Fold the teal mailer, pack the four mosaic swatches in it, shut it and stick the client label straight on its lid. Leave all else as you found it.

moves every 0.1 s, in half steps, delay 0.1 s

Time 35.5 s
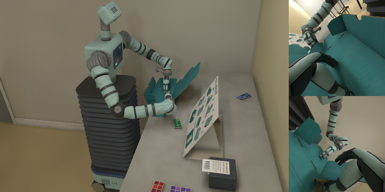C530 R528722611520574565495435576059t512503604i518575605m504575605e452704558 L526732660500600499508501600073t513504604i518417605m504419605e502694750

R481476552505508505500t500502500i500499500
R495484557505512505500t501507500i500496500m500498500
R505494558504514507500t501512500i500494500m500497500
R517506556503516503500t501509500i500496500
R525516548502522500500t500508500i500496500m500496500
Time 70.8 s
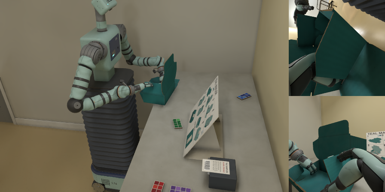C530 R491706630537552577590461483080t512490603i518589604m504590605e394690558 L530731675549586486526501597000t510465603i520455604m504455604e462702748

R477502524497518497500e438522570
R477506526493520487500e427526595 L501514504
R489514523486514476500e437522599
R497520521481510472500e448516602
R500518518479510470500m500497500
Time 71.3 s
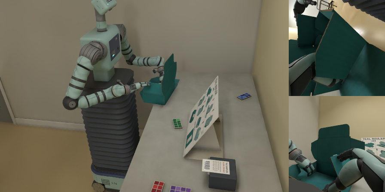C530 R487708634552551569583450475080t512490603i518589604m503591605e382694575 L530731675549586486526501597000t510465603i520456604m504455604e462702748

R509514510483508479500
R519508504488506491500
R528504496489504498500m500498501
R531502493490502502500
R531500491492502502500i499498500
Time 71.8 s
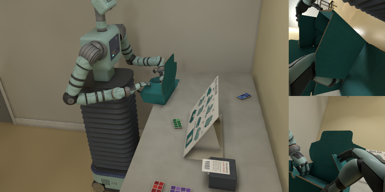C530 R490711635565551557571433478080t513489603i518590604m504589605e378697591 L530731675549586486526501597000t510465603i520456604m504455604e462702748

R531500493492504502500
R526500496i499497500
R516502498497500503500i500495502
R511504502492500510500i500494502
R511506504484502520500i500492502m500501500e537504446
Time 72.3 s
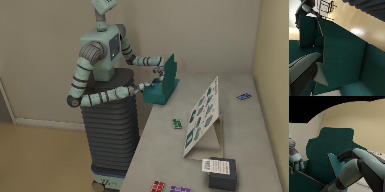C530 R496711633565554553572433481080t513489603i517587604m503588606e384700588 L530731675549586486526501597000t510465603i520456604m504455604e462702748

R513506505480502527500t499502500i499492502
R514508507479502532500i499492502
R514508507475502533500i499493502
R512510507475502533500t498502500
R512510506475502533500t498502501i499497501
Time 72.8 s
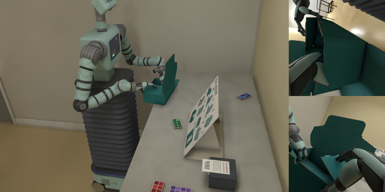C530 R498713634551577539585449490080t514489603i518580606m503589606e397702576 L530731675549586486526501597000t510465603i520456604m504455604e462702749

R509510504477502532500i499499500
R509512504477504534500t498503501i499501500
R509514504475504534500t498504501i499502499
R509514502477504534500i499503499e548518557
R509514502477504534500t499504500i500504498e555512545
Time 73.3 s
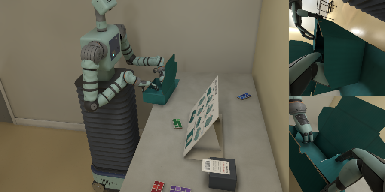C530 R499717635526595518597475495080t513490603i517579607m504590605e411707585 L530731675549586486526501597000t510465603i520456604m504455604e462702749

R507510503485504524500i501508498e543506527
Rt500504500i501507498 L502514500
R504502499499500504500t500505501i501505499
Rt500503501m499497501
Rt500503501i500501500
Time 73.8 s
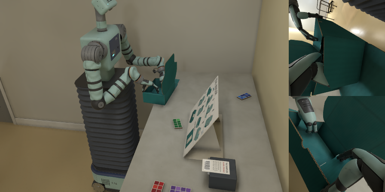C530 R499719635511599507599490495080t512492603i518588604m504591605e419708591 L530731675549586486526501597000t510465603i520456604m504455604e462702749

hold
Rt501504501m499497501
Rm499496500
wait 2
Rm499496501
Rm499495501
hold
Rm499495502
hold
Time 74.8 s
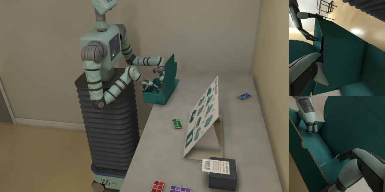C530 R499719635510599507599490496080t513491603i518589604m504591605e419708591 L530731675549586486526501597000t510465603i520456604m504455604e462702749

Rt501503501m499494502
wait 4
Rt501504500m499494500
hold
hold
Rt500503501
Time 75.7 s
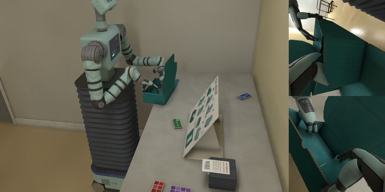C530 R499719635510599507599490496080t514492603i518589604m503589605e419708591 L530731675549586486526501597000t510465603i520456604m504455604e462702749

hold
Rm499496501
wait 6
Rt499503501m499497501
hold
hold
R480500503487488505500m500497501
R459500507474474510500
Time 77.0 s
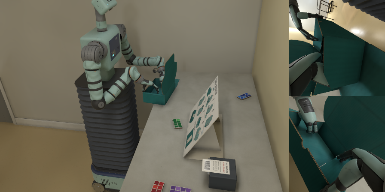C530 R499719635510599506599490497080t513492603i518589604m503590605e419708591 L530731675549586486526501597000t510465603i520456604m504455604e462702749

R453498509470470513500t500498500
R456498506472470511500t500496499
R474500496479464505500
R497502486488458503500m499496500e524488435
R508504482492454502500t500499500m500496500
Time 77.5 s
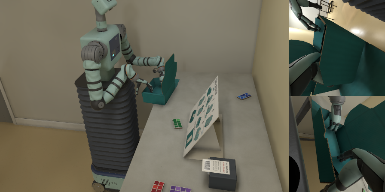C530 R488719636506598483595499530080t513490603i518589604m503590606e418708589 L530731676549586486526501597000t510465603i520456604m504455604e462702749

R510504479494454499500
R509502477496454499500
R512502479498454499500t500503501i500497501m500496500
R518506481501462496500m500495500
R525508484505470495500t500507501i500495501
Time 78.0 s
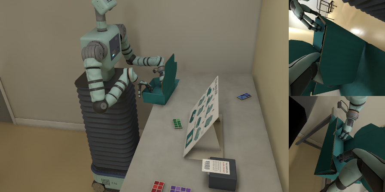C530 R491719631517597483573500568080t513491604i518588605m504587605e427700567 L530731675549586486526501597000t510465603i520456604m504455604e462702749

R530510487511476493500t500505501i500497500m500499500
R534510488512480491500t500509502i500495502m500498501
R534510488512480491500
R533510490512482491500t500507501i500494501m500497500
R532512495507484494500t500504500
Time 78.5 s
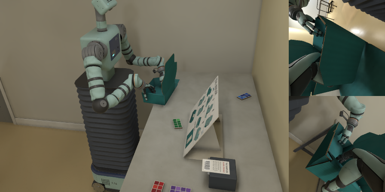C530 R499722628527596496556488582070t513501606i518584606m504584606e430691554 L530731675549586486526501597000t510465603i520456604m504455604e462702749

R531514499499486496500
R529514502498488499500m500499500
R525514502498488499500t500501499i499497500m500498500
R516508500i499496500
R508502500500498500500t500502500m500498500
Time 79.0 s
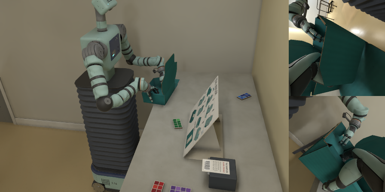C530 R506726628530595500544486589063t513505605i518580606m504581605e437687551 L530731675549586486526501597000t510465603i520456604m504455604e462702749

Rt500505500i500494500m500496500
Rt500506500i500493500m500495500
Rt500506499i500492500
Rt500507499i500491500m500495500
R500498498t500509499i499489500m500494500
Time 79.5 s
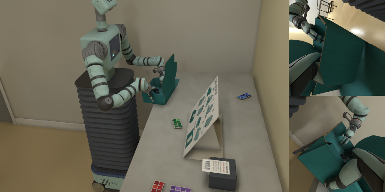C530 R506726628530595500544486589054t513510605i518577605m504577605e438686551 L530731675549586486526501597000t510465603i520456604m504455604e462702749

Rt500511499i499488500m500493500
Rt501513498i500489499m500493499
Rt501515497i500489499m500493499
R502498500498500500500t501517497i500490499m500494499
R503508495491494504500t501517497i500491499
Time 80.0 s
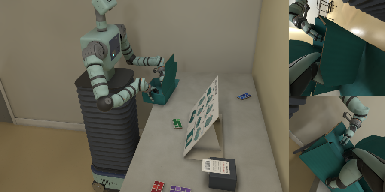C530 R506726628530595500544486589039t513515604i518567605m504567604e438686551 L530731675549586486526501597000t510466603i520456604m504455604e462702749

R502516491481488508500t501519496i500489499m500494500
R502518491481490506500t500519495i500487498m500493499
R502518491487494505500i500485498m500492499
R502518489t500518495i500484497
Rt500519495i500483497
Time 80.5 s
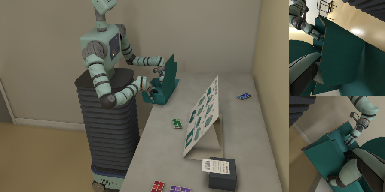C530 R506727627527596492538497593034t515520604i517567605m503566604e443684550 L530731676549586486526501597000t510465603i520456604m504455604e462701748

R501518487
R501518487t500520494i500482497m501491499
R501518487t500521494i500481497m501490499
R501518485t501521493i501480496
Rt501522492i501479496m501489498
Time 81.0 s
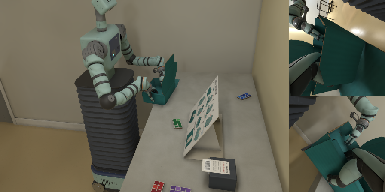C530 R506727626528596492538497593034t515522604i516568605m503568605e443683550 L530731676549586486526501597000t510465603i520456604m504455604e462702748

R501520485
hold
R501518485
hold
hold
hold
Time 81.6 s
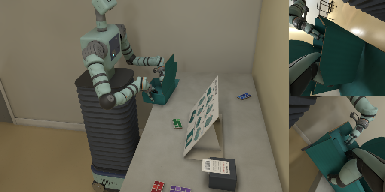C530 R506728626528596493538496593033t515523603i517569605m503569605e442683549 L530731676549586486526501597000t510465603i520456604m504455604e462702748

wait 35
R501508494496500501500t500517495i500479497
R500498500500500500500t500511497i500485499m500491499
R502496500t500504499i500495500m500497500
Rt500501500i500501500m500502500
Rt500501500i500502500m500503500
Rt500500499i500502500m500503500
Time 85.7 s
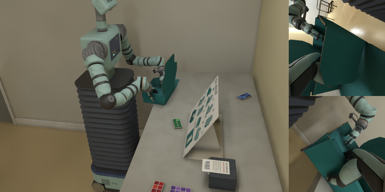C530 R506727626528596493538495593036t515521604i517570605m503569605e442683549 L530731675549586486526501597000t510466603i520456604m504455604e462702749

Rt500499499i500502500m500502500
Rt499494500i500503500m500505500
R500500500t498489501i501503500m500505500
Rt498490501i501502500
Rm501500500
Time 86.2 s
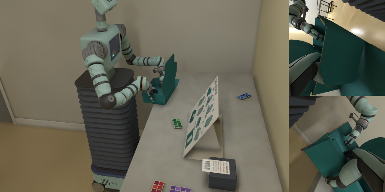C530 R506727626528596493538496593047t514515604i517576605m503575605e442683549 L530731675549586486526501597000t510466603i520456604m504455604e462702749

R498498500500504502500t499494500i501503500m500501500
R483494506503516512500t499494500i501504500
R465490510505530523500t500495500i500505500
R456490514506538527500t500493500i500505500m500504500
R455492517508542525500t500495500i499501500m500503500
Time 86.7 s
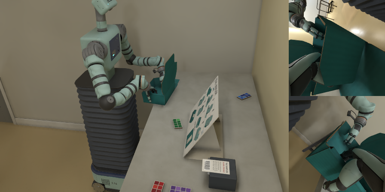C530 R501726627518598492549498587062t513505604i518581605m503578605e441685551 L530731675549586486526501597000t510466603i520456604m504455604e462702749

R462494515507544521500t500493500i500503500m500506500
R473496515506544515500t500496500i500501500
R481496515505546511500t500495500i500502500m500505500
R485498516502548508500t500498500i500498500m501502500
R492498518497548505500
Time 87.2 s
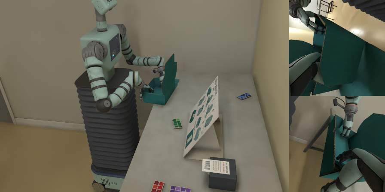C530 R491725631498600496580504559077t513497604i518585605m503587605e433694559 L530731675549586486526501597000t510466603i520456604m504455604e462702749

R498498519492546502500t500503500i500496500m500500501
R504498518492536502500i500498501m500498501
R507498513494526501500t500507501i500496501m499496501
R512500506496514501500t500508501i500494501m499495500
R513500501i500495500
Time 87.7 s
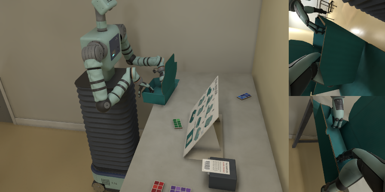C530 R490724636493600494596508525072t513499605i518581606m504588606e429704577 L530731676549586486526501597000t510466603i520456604m504455604e462702749

R514500499t500507500i500495500m500496500
R512500499498500500500t500507500i500495500m500496500
R508500500t500507500i500495500m500495500
Rt500507500i500495500m500495500
Rt500506499i500496499m500495500
